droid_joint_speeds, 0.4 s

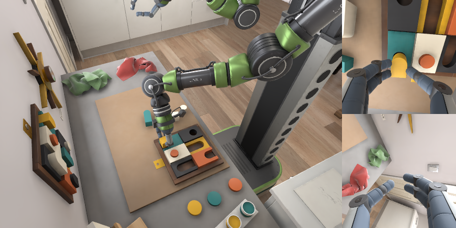R joints 25 -10 141 0 -110 0, 456 -398 1162, 78 -37 -50, 45 -22 87, 17, tips 0 -17 145, 12 16 146, -12 17 147. L joints -29 24 52 -33 -96 -60, 532 36 851, 0 -3 -100, 2 100 -3, 26, tips 0 22 145, 12 -22 146, -12 -21 147. Torso joints 778. Base. Camera 700 478 1542, -27 -60 -76, -91 42 -1

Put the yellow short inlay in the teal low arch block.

[0.00, 0.00, 0.00, 0.00, 0.00, 0.00, 0.87, 0.000, 0.000, 0.000, 0.000, 0.000, 0.000, 0.000, 0.000, 0.000, 0.00, 0.01, -0.08, 0.00, 0.07, 0.03, 0.91, 0.000, 0.000, 0.000, 0.000, 0.000, 0.000, 0.000, 0.000, 0.000, 0.000, 0.000, 0.000, 0.000]
